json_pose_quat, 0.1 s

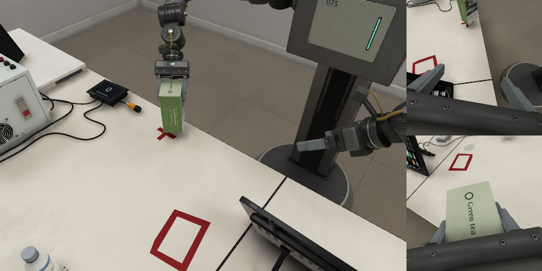R 533 -369 163, 63 47 -62, 60 -80 0, 67. L 529 105 259, -2 -74 -67, -93 26 -26, 110. Camera 1092 203 773, -56 -44 -70, -62 79 0
{"right": {"position": [0.533, -0.369, 0.163], "rotation": [0.138, -0.853, -0.284, -0.415], "gripper": 0.067}, "left": {"position": [0.529, 0.105, 0.259], "rotation": [0.234, 0.510, -0.758, 0.332], "gripper": 0.110}}

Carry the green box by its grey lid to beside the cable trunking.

{"right": {"position": [0.533, -0.370, 0.171], "rotation": [0.137, -0.853, -0.284, -0.415], "gripper": 0.057}, "left": {"position": [0.529, 0.105, 0.260]}}
